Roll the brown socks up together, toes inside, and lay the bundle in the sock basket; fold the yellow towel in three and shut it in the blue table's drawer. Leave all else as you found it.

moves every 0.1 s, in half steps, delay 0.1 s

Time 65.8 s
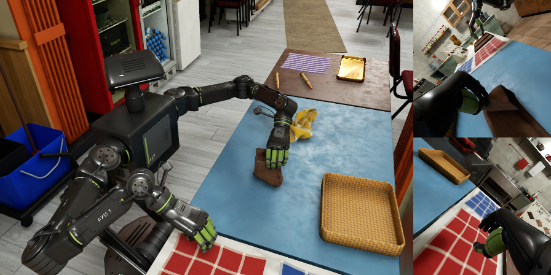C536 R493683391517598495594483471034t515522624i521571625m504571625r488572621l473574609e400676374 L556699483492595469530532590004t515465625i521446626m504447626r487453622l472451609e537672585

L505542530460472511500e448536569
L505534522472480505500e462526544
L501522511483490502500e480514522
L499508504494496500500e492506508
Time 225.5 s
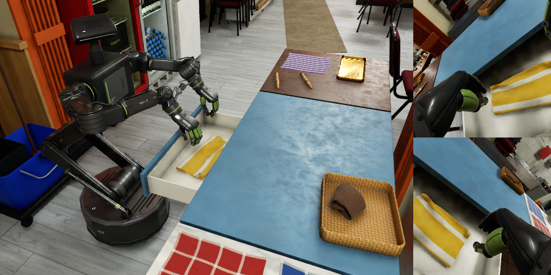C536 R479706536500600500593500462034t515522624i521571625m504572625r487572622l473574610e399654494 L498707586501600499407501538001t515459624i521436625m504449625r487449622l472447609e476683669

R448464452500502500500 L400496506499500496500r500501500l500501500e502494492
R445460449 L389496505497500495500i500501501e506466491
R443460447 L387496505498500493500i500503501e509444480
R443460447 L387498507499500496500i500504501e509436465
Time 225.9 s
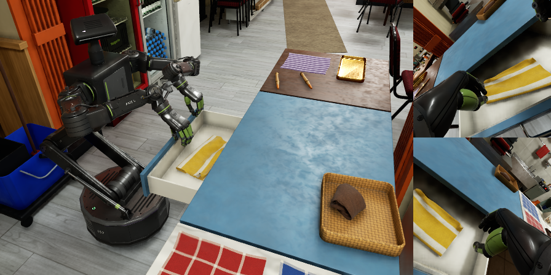C536 R470699527500600500592500462034t515522624i521571625m504572625r487572622l473574610e387652488 L479706587504600497408505538000t516456624i521440625m504450625r487449622l472447609e476681668

R445462447 L389502505499502496500i500505500e507430448
R450466452 L394508502499502496500i500507500e498426434
R460472463e449502491 L408526496499500498500t500496498i500504498m500501499e493438422
R474482479 L429554488t500496499e487480418
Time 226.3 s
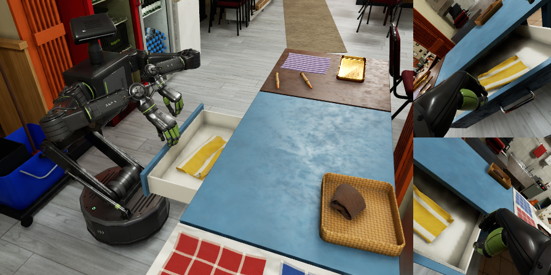C536 R458691515500600500592499462034t515522624i521571625m504572625r487572622l473574610e371653483 L455707588509600496408510538000t516457624i521445626m504450625r487449622l472447609e477666658

R488486491 L449572481500500500500
L464588479i499503499
L478588482500500500500
L488584491
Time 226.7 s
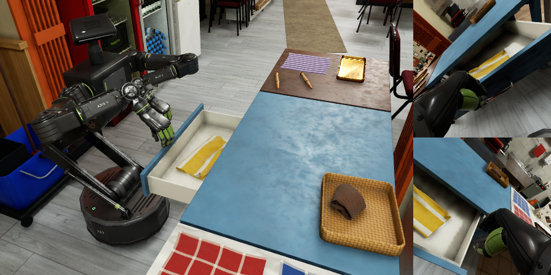C536 R455689512500600500592500462034t515522624i521571625m504572625r487572622l473574610e367653482 L443722584509599496408510538000t516455624i521445625m504450625r487449622l472447609e475669642

L495576497m500501500e493542488
L505566497e497528497
L518548494
L533528490i500503499
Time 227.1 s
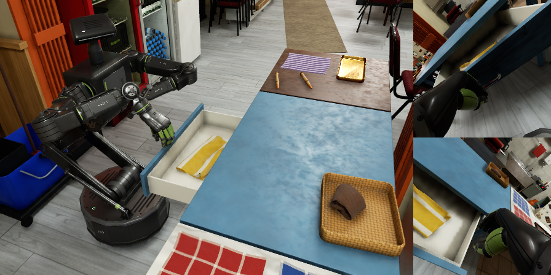C536 R455689512500600500592500462034t515522624i521571625m504572625r487572622l473574610e367653482 L442739581510599496408510538000t516456624i521445626m504450625r487449622l472447609e474679639

L550512482499500498500
R502498500 L575508471497500495500
R504500499502500500500 L591508465497500495500e508482527
L602508462498500493500e507480522
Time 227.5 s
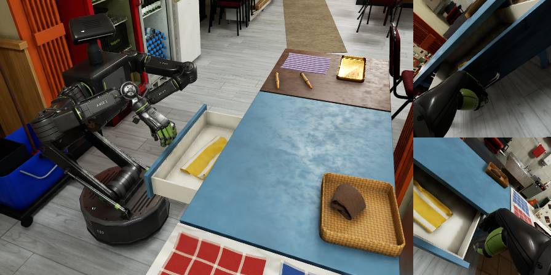C536 R454688512500600500592500462034t515522624i521571625m504572625r487572622l473574610e367653482 L449742579511599496408512538000t516458625i521447625m504457622r488452621l472447609e475679643

R504502499 L605508460496500493500e504488517
L605506460496498493500e504492516
L604506462496500493500t499496499m499493503e502494509
L606506463496500491500t499496498i501500500e500496500
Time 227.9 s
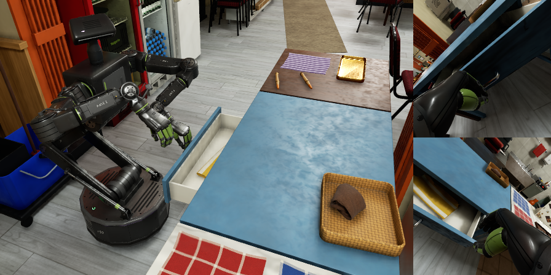C536 R454689512500600500592500462034t515522624i521571625m504572625r487572622l473574610e366653482 L470743569518598493409520538000t516458625i521447625m504457622r488452621l472447609e476675646

L606504463496500491500e499500496
L606504463496498493500e498502491
L602504464496498493500
L592502470498500493500m499493503
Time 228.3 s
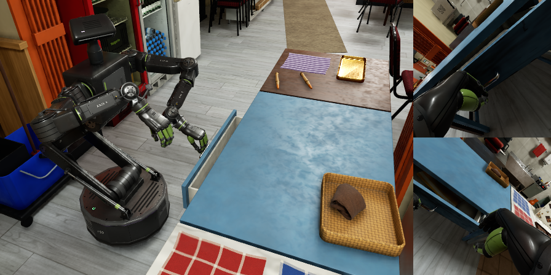C536 R454689512500600500592500462034t515522624i521571625m504572625r487572622l473574610e366653482 L490743561525596490411527537000t516458624i522448625m504457622r488452621l472447609e476675645

L578502476497500495500
L562502483
L546500489e497500487
L534500494
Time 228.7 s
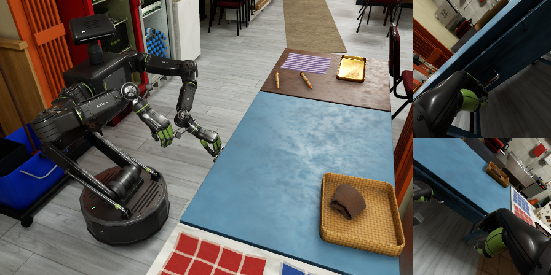C536 R454689512500600500592500462034t515522624i521571625m504572625r487572622l473574610e366653482 L505743555529595489412531537000t516458624i522447625m504457622r488452621l472447609e475677642

L525500500
hold
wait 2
Lt500496499i499500500
R503500503
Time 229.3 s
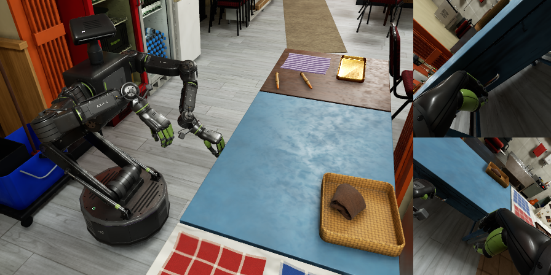C536 R454689512500600500592500462034t515522624i521571625m504572625r487572622l473574610e366653482 L508743554529595488413531537000t516458624i522447625m504457622r488452621l472447609e475676641

R505500503
hold
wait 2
L514500503
L516500502
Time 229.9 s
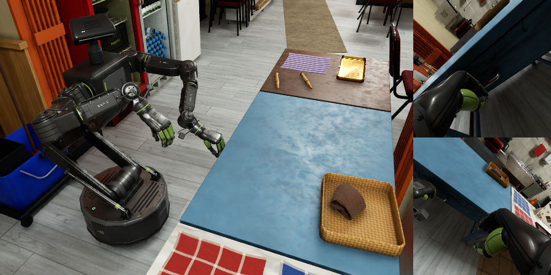C536 R455689512500600500592500462034t515522624i521571625m504572625r487572622l473574610e367653482 L508743554529595488413531537000t516458624i521447625m504457622r488452621l472447609e475676641

L518500502
L518500502t499497498
L518500501
L520500501
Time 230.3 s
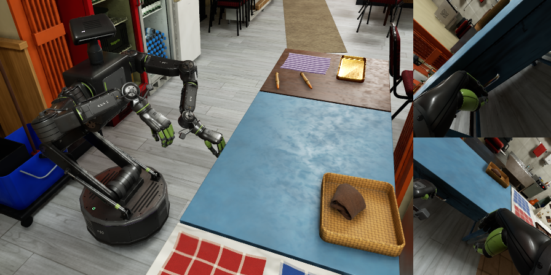C536 R455689512500600500592500462034t515522624i521571625m504572625r487572622l473574610e367653482 L509743553529595488413531537000t516458624i521447625m504457622r488452621l472447609e475676640

L523500500t500496499m498492504
L525500500
L527500499i501497500
L529502499m498490504
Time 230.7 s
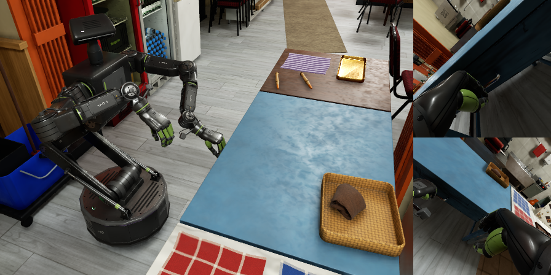C536 R454689512500600500592500462034t515522624i521571625m504572625r487572622l473574610e367653482 L509743553529595488412531537000t516460624i521450625m505459621r488454620l472447609e474677640

L502502500500500500500t500495498
hold
Li500497501
hold
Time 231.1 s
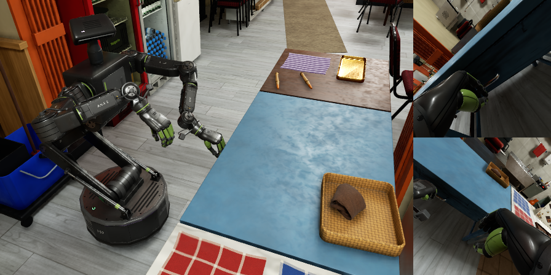C536 R455689512500600500592500462034t515522624i521571625m504572625r487572622l473574610e367653482 L509743553530595488413532537000t516458624i521448624m504456622r488452621l472447609e474677640

Lt499497499
hold
L506498501t499498499i500497501m499492504r500497501l500499500
L492494506t499506500i501491501m498487504r500495500l499493501
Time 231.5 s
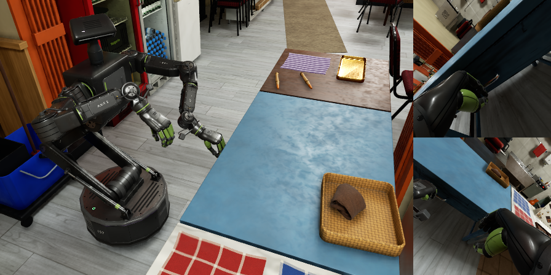C536 R455689512500600500592500462034t515522624i521571625m504572625r487572622l473574610e367653482 L508743553530595488413532537000t516458624i521448625m504456622r488451621l472447609e474677640

L475482516t499516501i501485502m498482504r499485501l500486500
L457464532501500504500t499520501i500484501m499482503r500484501l500485500e509470529
L453444546500500506500m500484500r500488500e512452542
L467426558502500509500t500507500i499496499m501490500r500492500l501493500
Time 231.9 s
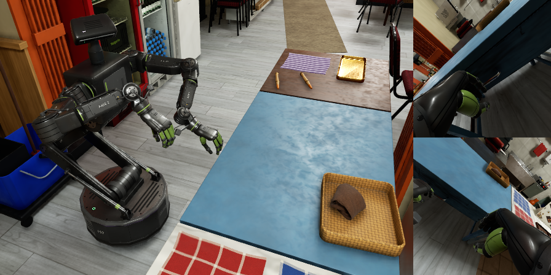C536 R455689511500600501592500462034t515522624i521571625m504572625r487572622l473574610e367653482 L504740556529595489412531537019t515471624i522434626m502440626r487439622l472435610e476674644

L482416564503500511500t500501500m501495500
L492408566503500511500r500497500
L494410565505500512500e497436569
L497412563505500512500e492440566
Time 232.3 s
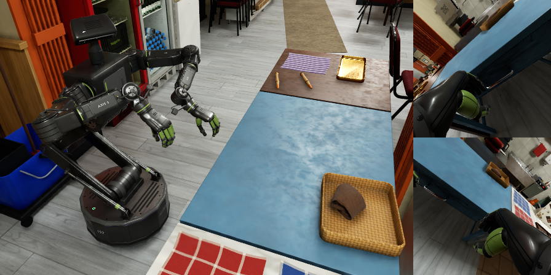C536 R455689512500600501592500462034t515522624i521571625m504572625r487572622l473574610e367653482 L499721571522597491410524537032t515477624i521430625m503430626r487431622l473428610e477663658

L497420555503500511500t500499500e489454559
L496444542i500501500m501500500e489468543
L498466526501500504500t500499500
L499484512
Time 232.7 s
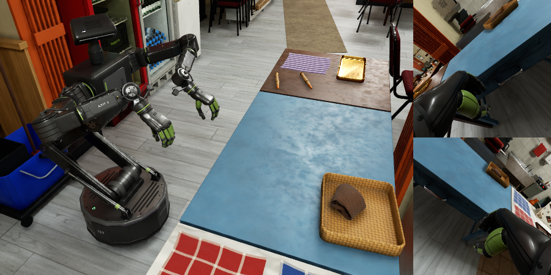C536 R455689512500600501592500462034t515522624i521571625m504572625r487572622l473574610e367653482 L498708581516598493409518538031t515476624i521430625m503430626r487430622l473428610e475652670

hold
hold
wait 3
L499500504
hold
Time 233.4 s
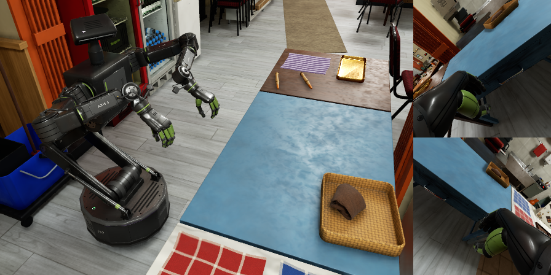C536 R455689512500600500592500462034t515522624i521571625m504572625r487572622l473574610e367653482 L498706582515599493409516538030t515476624i521431625m504430626r487430622l473428610e475651672

hold
hold
hold
hold
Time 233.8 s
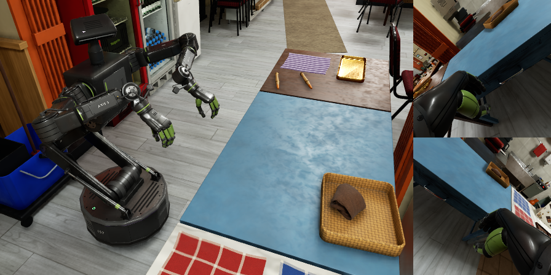C536 R455689512500600500592500462034t515522624i521571625m504572625r487572622l473574610e367653482 L498706582515599493409516538030t515476624i521431625m504430626r487430622l473428610e475651672

hold
hold
hold
hold
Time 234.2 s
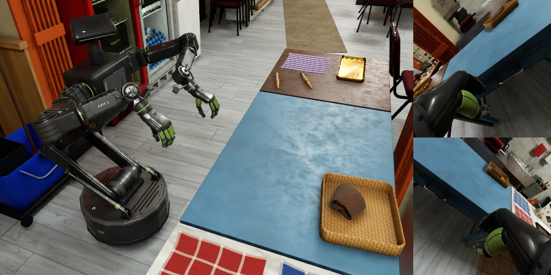C536 R455689512500600501592500462034t515522624i521571625m504572625r487572622l473574610e367653482 L498706582515599493409516538030t515476624i521431625m504430626r487430622l473428610e475651672

done
